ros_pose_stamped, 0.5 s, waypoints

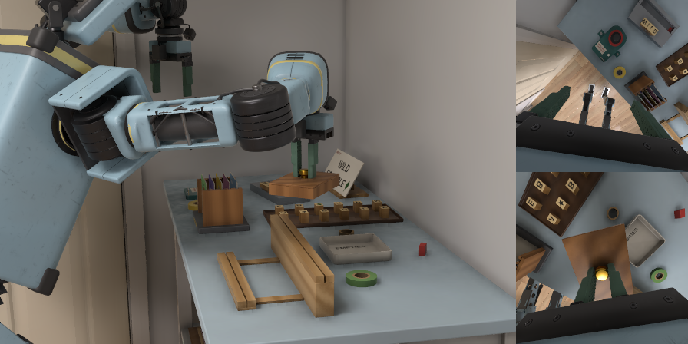R 440 -424 960, 1 -1 -100, 28 -96 1, 22. L 480 53 1091, 0 0 -100, 0 -100 0, 110. Base. Camera -730 -1455 1317, 69 69 -22, 70 -71 -2
right_pose: {position: {x: 0.4396, y: -0.4235, z: 0.9604}, orientation: {x: 0.990, y: 0.140, z: 0.003, w: 0.003}}
right_gripper: {position: 0.0224}
left_pose: {position: {x: 0.4804, y: 0.0532, z: 1.0911}, orientation: {x: -1.000, y: 0.000, z: 0.000, w: 0.000}}
left_gripper: {position: 0.1100}
base: {forward: 0.0000, left: 0.0000, turn_left: 0.000}

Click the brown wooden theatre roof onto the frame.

right_pose: {position: {x: 0.4461, y: -0.2225, z: 0.9611}, orientation: {x: 0.929, y: 0.371, z: 0.000, w: 0.001}}
right_gripper: {position: 0.0000}
left_pose: {position: {x: 0.4805, y: 0.0533, z: 1.0912}, orientation: {x: -1.000, y: 0.000, z: 0.000, w: 0.000}}
